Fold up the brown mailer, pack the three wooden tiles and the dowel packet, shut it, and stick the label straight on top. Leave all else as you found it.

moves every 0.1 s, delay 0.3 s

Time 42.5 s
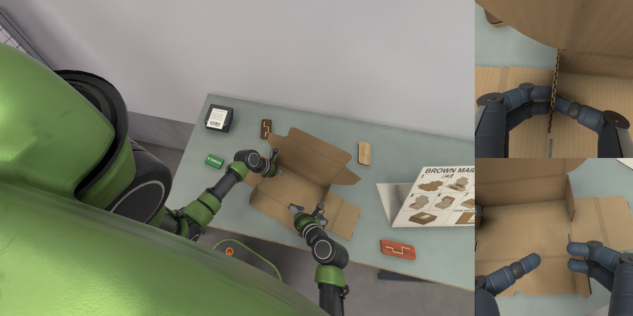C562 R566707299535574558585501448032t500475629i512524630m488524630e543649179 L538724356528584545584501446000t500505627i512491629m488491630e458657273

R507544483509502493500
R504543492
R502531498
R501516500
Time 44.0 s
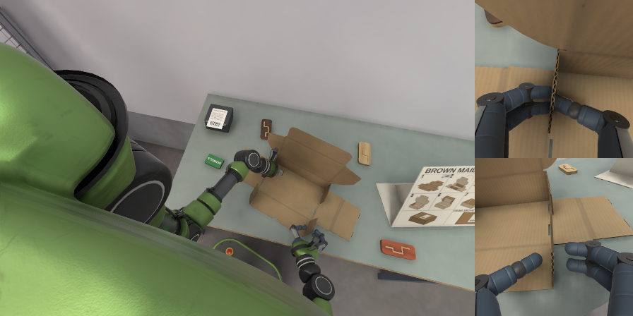C562 R570722287546551573584500446026t500478630i512521631m488521630e536644170 L538724356528584546584501446000t500505627i512491629m488491630e458657273

Rt500505500i500495500m500495500
Rt500505500i500495500m500495500
Rt500505500i500495500
Rt500505500i500495500m500495500
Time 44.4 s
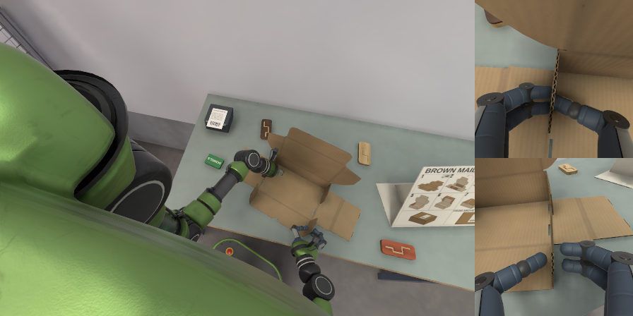C562 R570721287546551573584500446015t500484630i512515631m488516630e536644170 L538724356528584546584501446000t500505627i512491629m488491630e458657273

Rt500505500i500495500m500495500
Rt500503500i500498500m500495500
Rt500500499i500500499m500495500
Rt500505497i500496498m500498499
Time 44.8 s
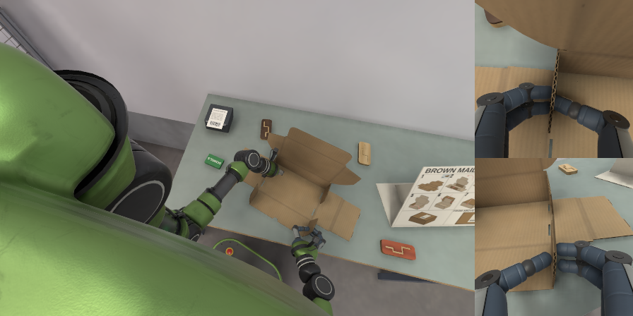C562 R570721287546551573584500446004t500490630i512510631m488511630e536644170 L538724356528584546584501446000t500505627i512491629m488491630e458657273

Rt500513491i500490494m500493495
Rt500519485i500485490m500489491
R500498504496499502500t500519485i500484490m500487491
R501495508490498506500
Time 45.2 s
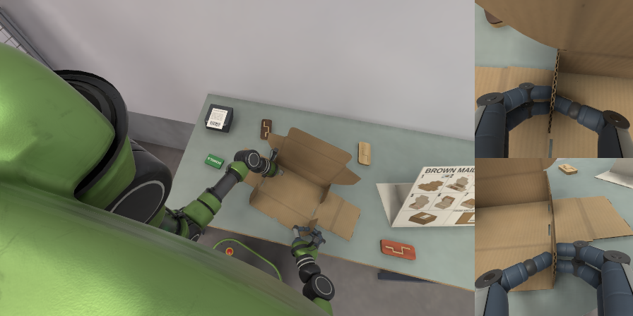C562 R570721287546551573584500446000t500491630i512509631m488507630e536644170 L538724356528584546584501446000t500505626i512491629m488491630e458657273

R503492511485498510500
R505492511480499512500
R506492512478500513500
R508492513477500514500
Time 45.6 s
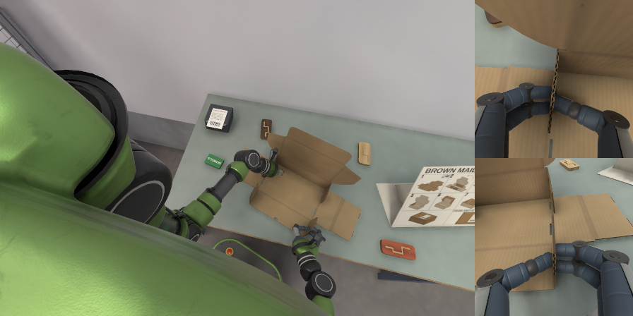C562 R570720289542559569585501448000t500493628i512508630m488507630e535644172 L538724356528584546584501446000t500505626i512491629m488491630e458657273

R509493515477500514500
R510493517477500514500
R510494520476500514500
R511495522476501514500
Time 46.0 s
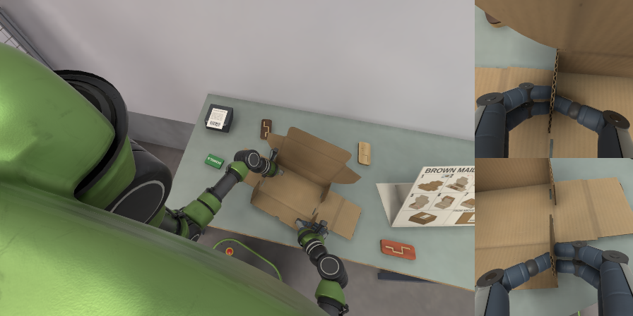C562 R571718291533576555585501448000t500493628i512507630m488508630e535647176 L538724356528584546584501447000t500505626i512491629m488491630e458657273

R511497523477501514500t500517487i500485492m500485490
R511498524477500514500
R512501525478500515500
R512503525478500515500
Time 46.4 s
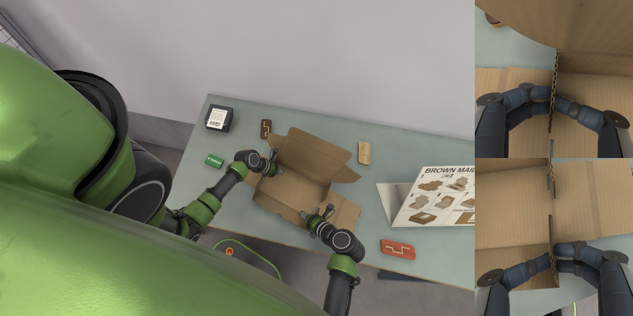C562 R574717296521592533585500447000t500493628i512507630m488508630e539652190 L538724356528584546585501447000t500505626i512491629m488491630e458657273

R512507525478500515500
R512511525478500514500
R511514523479500514500
R509516520480501513500
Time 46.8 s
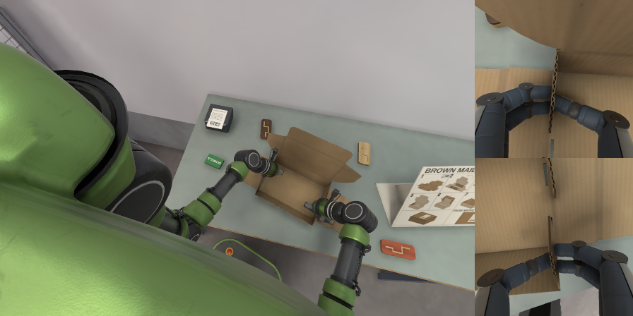C562 R578718302504600506585500447000t500493628i512507630m488509629e551657214 L538724356528584546585501447000t500505626i512491629m488491630e458657273

R506514515485501510500
R503510509491501506500
Rt500516488i500485489
hold
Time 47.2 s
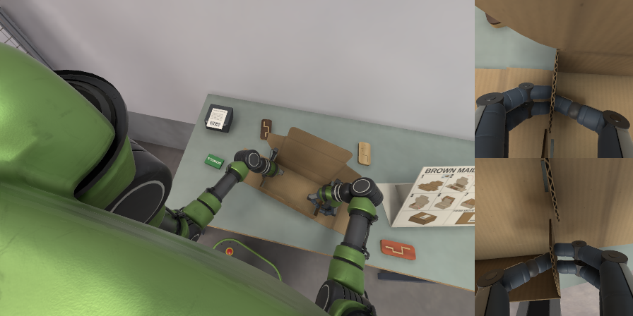C562 R581721307491598485585500448000t500494628i512507631m488509628e560655230 L538724356528584546585501447000t500505626i512491629m488491630e458657273

R498504502501500501500
hold
hold
hold
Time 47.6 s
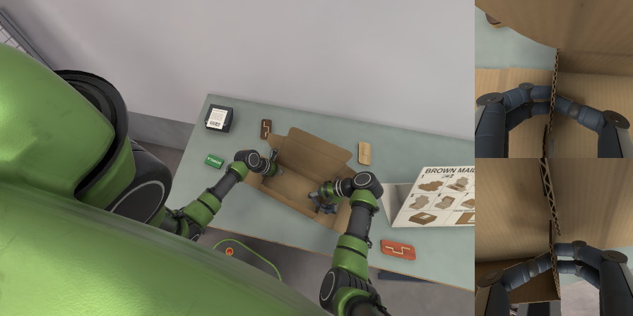C562 R582722308488597479585499447000t500494628i512507631m488509628e563653237 L538724356528584546585501447000t500505626i512491629m488491630e458657273

R498503501502501500500 L499511497502501497500
R498502501503501499500 L499511497506501493500
Ri500484488m500484492 L499511497510502490500
R498501501503500499500 L499511497511502488500
L500511497512502488500
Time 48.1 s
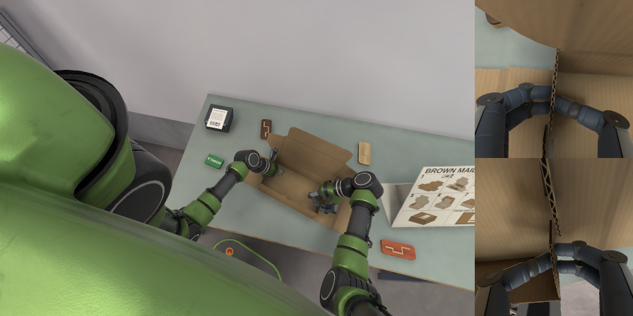C562 R582722308487597479585500447000t500494628i512507631m488509628e563653236 L538724356530583547584500447000t500505626i512490629m488491630e457657272

L500511497512502488500
L499511497508501491500
L499511497504501495500
hold
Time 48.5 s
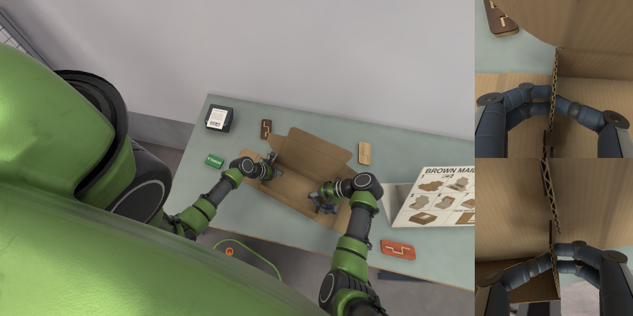C562 R582722308488597480585500447000t500494628i512507631m488509628e563654235 L539724356539573556584498445000t500504626i512490630m488490629e454656268

hold
hold
Rt500515489i500483487m500484493
L500510497501501498500
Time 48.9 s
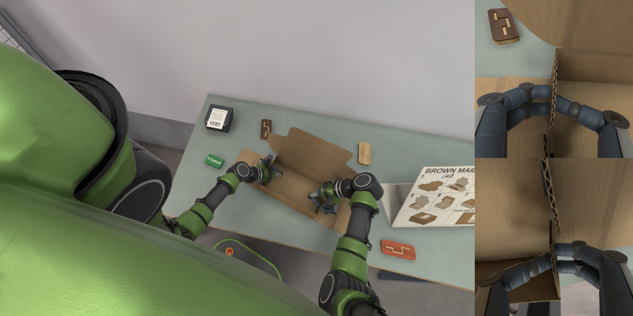C562 R582722308489597481585500447000t500494628i512507631m488509628e563654235 L539724356544565562583497444000t500505626i512490631m488490629e453656267

L500510497503501496500
L500511497506500494500
L500511497507500493500
L500510497507500494500
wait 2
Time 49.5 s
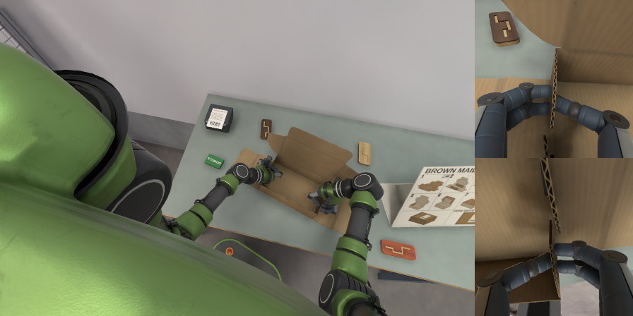C562 R582722308489597481585500447000t500494628i512507631m488509629e563654235 L539724356546562564583496444000t500504626i512490631m488489628e453656266

hold
Rt500515490i500483486
hold
hold
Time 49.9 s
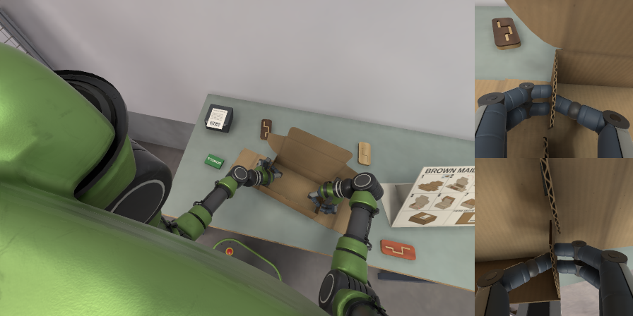C562 R582722308488597481585500447000t500494628i512507631m488509629e563654235 L539724356547558567583496445000t500505626i512490631m488489628e452656266

R500500501500500500500
hold
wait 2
R500500500500500500500
hold
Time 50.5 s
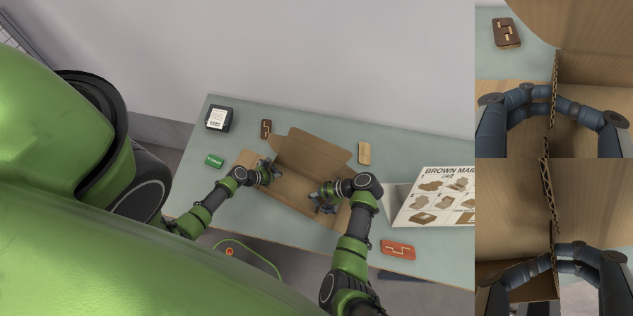C562 R582722308489597480585499448000t500493628i512507631m488508629e563654236 L539724356546558567583496445000t500505626i512490631m488489628e452656265

Ri500483485
hold
hold
R499501502t500508495i500490493m500492496 L500509497
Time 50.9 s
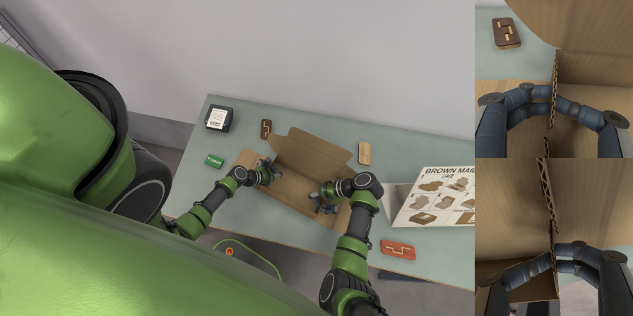C562 R582722308489597479585499448000t500493628i512507631m488508629e563654236 L539724356546558567583496445000t500505626i512490631m488490628e452656265

R497502503503500500500t500501500i500499500m500499500
R497503503504501500500t500498500i500501500m500501500 L500508497
Rt500497500i500503500m500502500
Rt500496500i500504500m500503500
Rt500492500i500509500m500508500
Rt500484500i500516499m500518500
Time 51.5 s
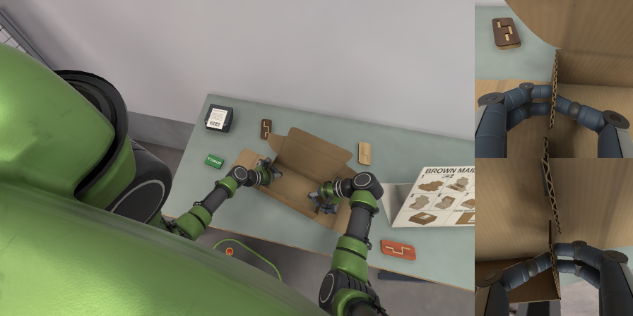C562 R582722308489597481585500448000t500492629i512508631m488509630e563654235 L539724356547558567583496445000t500505626i512490631m488489628e452656265

Rt500484500i500516499
Rm500511501
hold
hold
